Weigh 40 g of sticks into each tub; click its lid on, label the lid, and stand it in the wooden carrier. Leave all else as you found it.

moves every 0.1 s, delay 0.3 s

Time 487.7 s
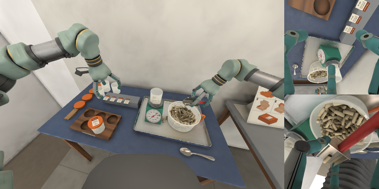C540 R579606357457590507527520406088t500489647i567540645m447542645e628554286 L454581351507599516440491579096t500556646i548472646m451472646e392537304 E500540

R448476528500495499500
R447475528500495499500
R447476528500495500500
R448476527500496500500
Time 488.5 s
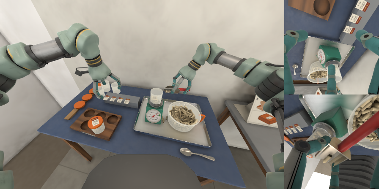C540 R549593374457590502536519409088t500489647i567540645m447542645e606547307 L454581351507599516440491579096t500556646i548472646m451472646e393537304 E500540

R481483498513495465500e459457506
R484483495514497462500e456455503
R486485494515499462500
R488485494514500464500
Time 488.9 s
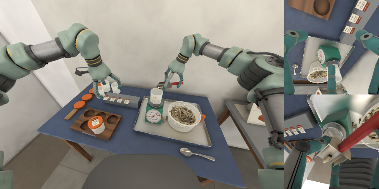C540 R538588379473596505545517412088t500489647i567540645m447542645e592540314 L454581351507599516440491579096t500556646i548472646m451472646e392537303 E500540

R491487495512500468500
R493489496510500473500
R494491496508500478500
R493492495507500481500
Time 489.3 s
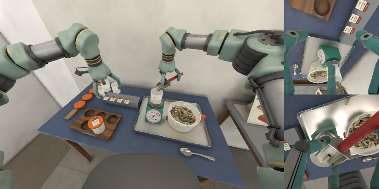C540 R535583378516596522552511415088t500489647i567540645m447542645e578525314 L454580351507598516440491579096t500556646i548472646m451472646e393537304 E500540

R492492495507500482500
R491492495507500483500
R493494496505500487500
R497496497
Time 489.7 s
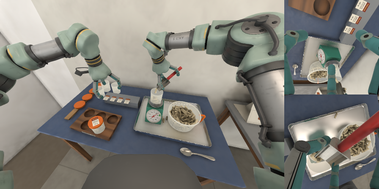C540 R533580377540586531554505416088t500489647i567540645m447542645e565518314 L454581351507599516440491579096t500556646i548472646m451472646e393537304 E500540

hold
hold
hold
hold
